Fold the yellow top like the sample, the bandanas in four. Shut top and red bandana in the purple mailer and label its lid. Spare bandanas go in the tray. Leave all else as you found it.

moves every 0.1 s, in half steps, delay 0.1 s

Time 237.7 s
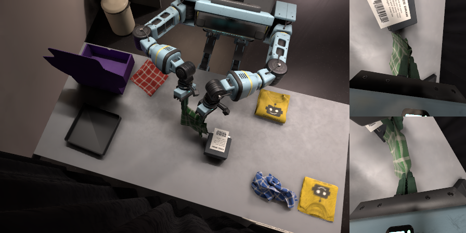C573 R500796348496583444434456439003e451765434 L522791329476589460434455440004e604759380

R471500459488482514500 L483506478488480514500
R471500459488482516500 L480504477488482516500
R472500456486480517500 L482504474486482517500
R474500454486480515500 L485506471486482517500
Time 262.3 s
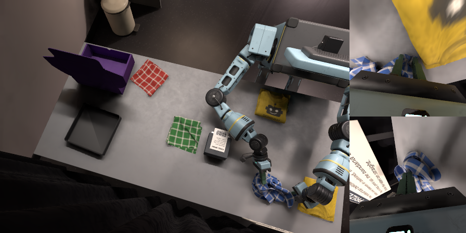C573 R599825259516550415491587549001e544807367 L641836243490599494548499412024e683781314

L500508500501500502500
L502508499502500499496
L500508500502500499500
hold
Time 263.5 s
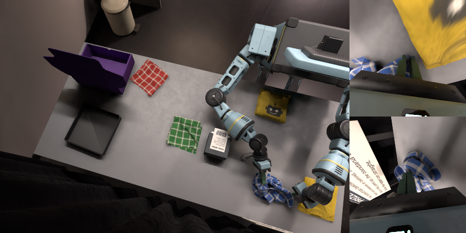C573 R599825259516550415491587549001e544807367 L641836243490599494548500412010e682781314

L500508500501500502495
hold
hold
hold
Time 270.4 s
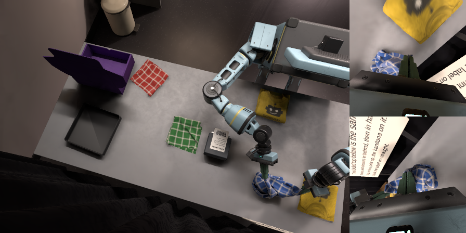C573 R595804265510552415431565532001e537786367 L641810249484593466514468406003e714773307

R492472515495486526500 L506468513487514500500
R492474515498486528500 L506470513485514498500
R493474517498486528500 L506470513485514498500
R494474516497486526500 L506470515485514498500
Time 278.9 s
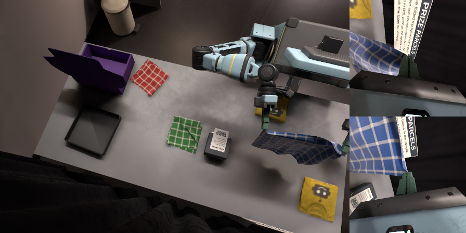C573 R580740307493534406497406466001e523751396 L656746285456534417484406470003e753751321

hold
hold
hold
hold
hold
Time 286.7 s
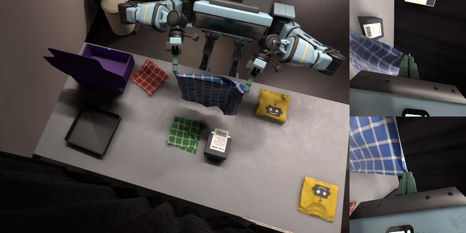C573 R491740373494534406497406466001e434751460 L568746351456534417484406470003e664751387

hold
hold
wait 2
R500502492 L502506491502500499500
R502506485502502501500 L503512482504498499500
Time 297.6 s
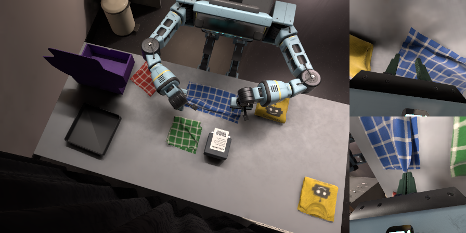C573 R500824374511591539474540412001e460774422 L577830358502600503401501516041e650778376

L497518503496516501500
L497512503498512501500
L498506501
hold
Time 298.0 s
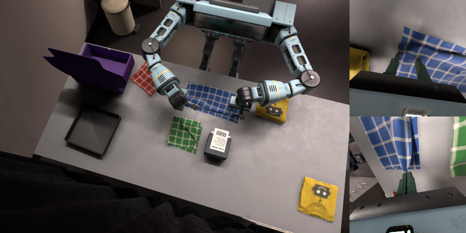C573 R500824374511591539474540412001e460774422 L576834359501600500405501530041e650780376

hold
L500500500500500500497
L500500500500500500496
L500504500
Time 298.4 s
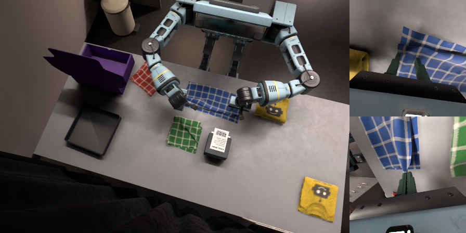C573 R500824374511591539474540412001e460774422 L576834359501600500405501531037e650780376

L500510500500500500503
L500512500
L500512500
L500508500
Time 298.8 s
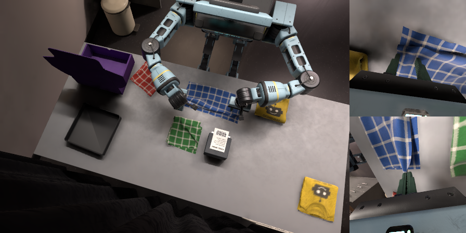C573 R500824374511591539474540412001e460774422 L576836359501600500405501531040e650781376

L500504500
L500504500
L500504500500500500495
hold
L500502500
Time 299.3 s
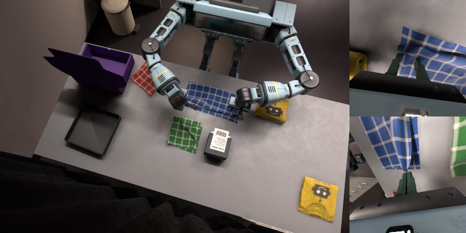C573 R500824374511591539474540412001e460774422 L576836359501600500405501531036e650781376

hold
L500502500500500500496
hold
L500502500501500502495
hold
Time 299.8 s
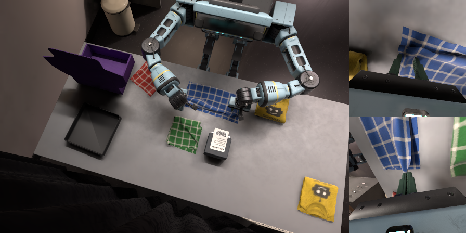C573 R500824374511591539474540412001e460774422 L576836359501600500405501531032e650781376

L500502500500500500496
hold
L500502500500500500496
hold
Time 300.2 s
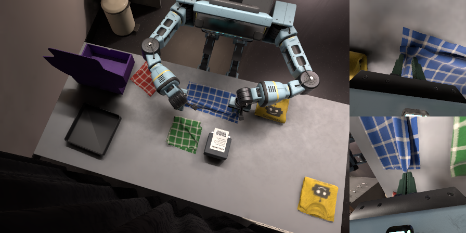C573 R500824374511591539474540412001e460774422 L576836359501600500405501531023e650781376

L500502500500500500495
hold
L500502500500500500496
hold
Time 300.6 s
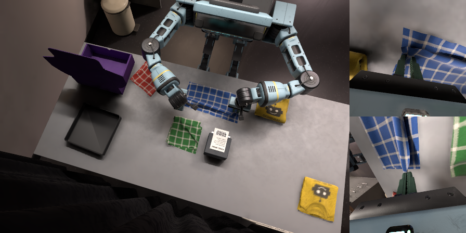C573 R500824374511591539474540412001e460774422 L576836359501600500405501531014e650781376

L501502502502500499495
L501502502502500499495
hold
hold
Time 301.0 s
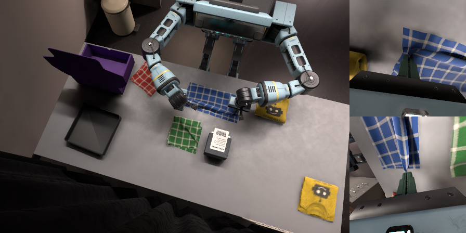C573 R500824374511591539474540412001e460774422 L576836359501600500405500531003e650781376

hold
hold
L502504499
hold
L502502499
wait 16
L502504499
hold
L502502499
hold
hold
hold
hold
hold
hold
hold
hold
hold
hold
hold
hold
hold
L502504499
hold
L502502499
hold
hold
hold
hold
hold
hold
hold
hold
hold
hold
L500498500
L501490502
L499482502
L499478502498500501500
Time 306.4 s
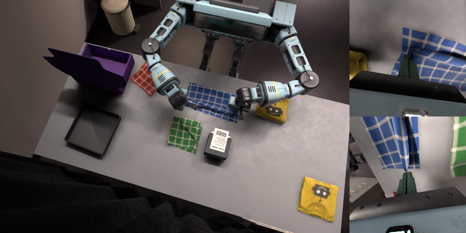C573 R500824374512591539474540412001e460774422 L576835359501600500405500531003e650781376

L497476505
L497476505
L497480505
L497486503
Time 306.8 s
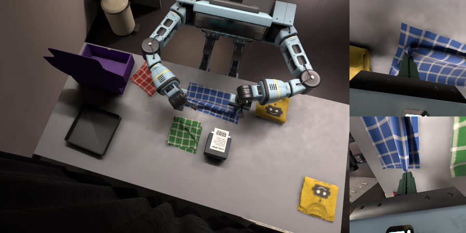C573 R500824374511591539474540412001e460774422 L575830360500600499405500531003e650779376

L498492501
hold
hold
hold
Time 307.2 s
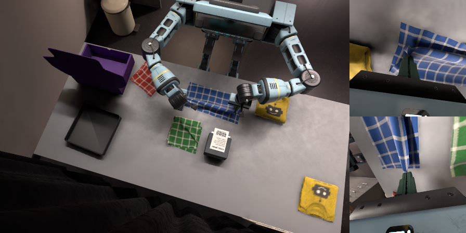C573 R500824374511591539474540412001e460774422 L575828360500600499405500531003e650778376

R500496500496500501500 L500496500498500501500
R499494498492500502500 L498490501492500502500
R498488499487500504500 L498484499488500503500
R499486498481498506500 L498480499485500504500
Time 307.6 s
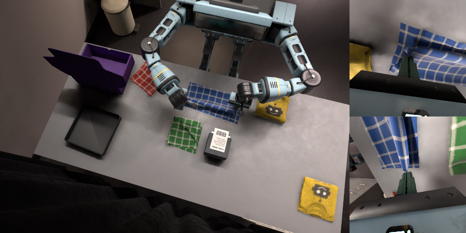C573 R500823374510593535474537411001e459774423 L574827360499600496405500531003e650778376

R499484498479500506500 L498478499485500506500
R499484498479500506500 L497478497483500507500
R498484499479500506500 L497478497483500505500
R498484499481500506500e482480518 L498478499485500504500
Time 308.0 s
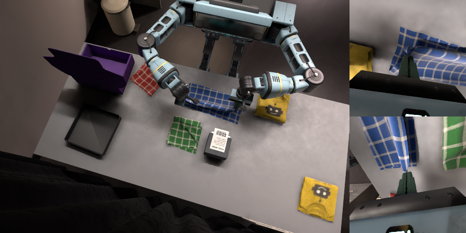C573 R500819373505598520473521406001e455770426 L574822360495599484405500531003e652775377

R499486498485500504500e487480514 L498482499488500503500e505486503
R499490498488500503500 L498488499490500503500e505484503
R500496500 L499494498e502494501
R500500500498500501500
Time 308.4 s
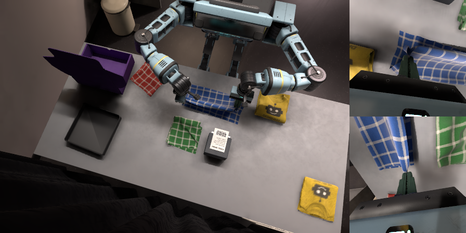C573 R500817373502600509472510404001e452767429 L573819360492597476405500531003e654773377

hold
hold
hold
R499504498 L499502498502500499500
R499508496502500499500 L498506494506500498500
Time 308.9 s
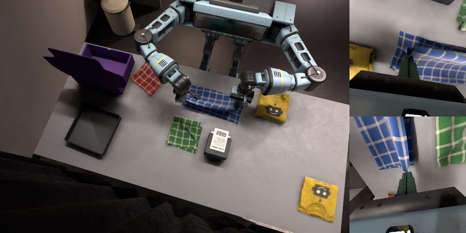C573 R500817373502600509472509404001e452767429 L573819359492597476405500531003e654773377

R498514494504500499500 L498512492508500498500
R498518492504500499500 L498514492510500497500
R498522492506500498500 L500516492513500496500
R498522494506500498500 L500518492515500496500
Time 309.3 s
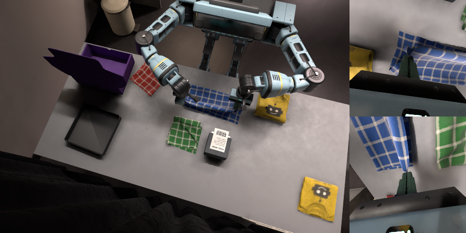C573 R499820372503599512472512405001e453768428 L573821358494598482405500531003e652774377

R501522496508500498500 L498520494517500493500
R501522496508500498500 L499520498517500493500
R499522498508500498500 L501518498515500496500
R500520500506500498500 L502518499515500496500
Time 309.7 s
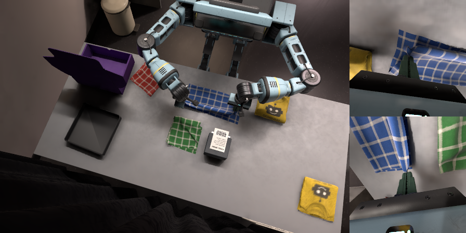C573 R499825371505598517473518406001e455771426 L573825357499600495405500531003e649776375

R503520503506500498500 L503520503515500496500
R504518507506500498500 L504520507515500496500
R506516513506500498500 L506520513515500496500
R505514517506500498500 L508518519513500496500
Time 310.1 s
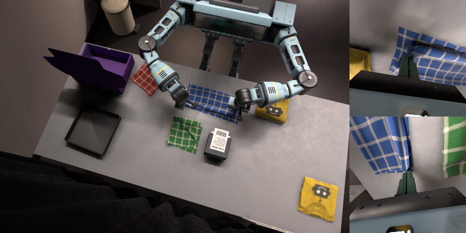C573 R500829372506597522473523406001e456774425 L574830358502600506405500531003e647779375

R506514519506500498500 L511516522513500496495
R506512519506500498500 L511512522513500496500e500502500
R508510519 L508510521509500495500
R506508519504500499500 L508506521506500498500
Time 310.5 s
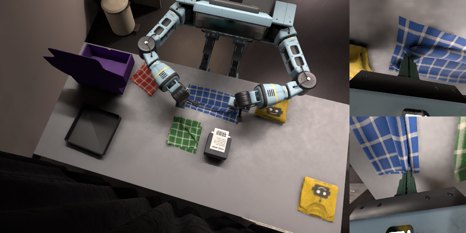C573 R501832376508596526473527407001e455776426 L576833362505599516405499531002e646781375

R506506519 L509506522
R506506519504500501500 L509504522502500499500
R506506519 L509504522
R503504518502500499500 L509502522502500499500
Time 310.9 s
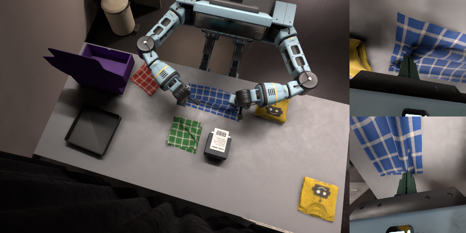C573 R503833380508596528473529408001e453777427 L577834367505598518405499531002e648782375

R503502518502500499500 L508502521504500499500
R503504516 L507502517
R501504512502500499500 L506500513
R500502508 L503500510
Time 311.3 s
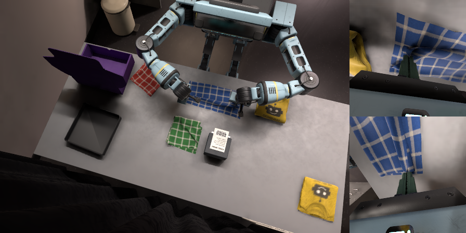C573 R503833383508595529473530408001e452777428 L579834371506598520405499531002e650782376

hold
hold
hold
R499502496 L499498498498500501500
R498498494 L498494494494500502500
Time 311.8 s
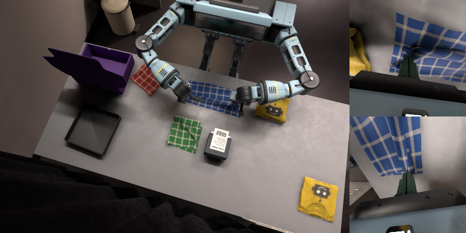C573 R504833384509595529473530409001e451777428 L579834372506598520405499531002e651782376

R497496490499500502500 L497492490490500503500
R496494487497500503500 L496490487487500504500
R497492484496500501500 L494488485482500503500
R497490484494500502500 L492486488478500504500
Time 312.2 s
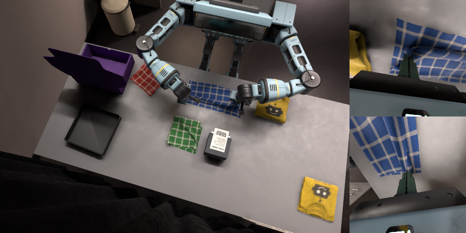C573 R503832382508596528473529408001e452777428 L578833370503599512405499531002e652781376

R499492488 L493488492477500507500e509484504
R500494492496500501500 L494490493479500508510e514484504
R498496494496500501500 L494492495479500506506
R499498496496500501500 L494496500479500506514
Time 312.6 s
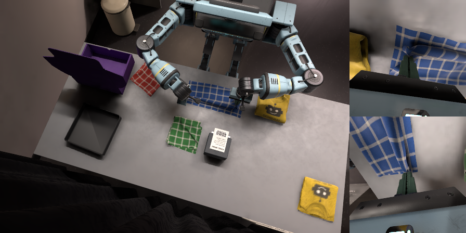C573 R503831379507597525473526407001e453776427 L577830368499600495405500531002e653778377

L495496504479498508500
L497496505483498507518
L503494503494496508500
L506492500505492511510
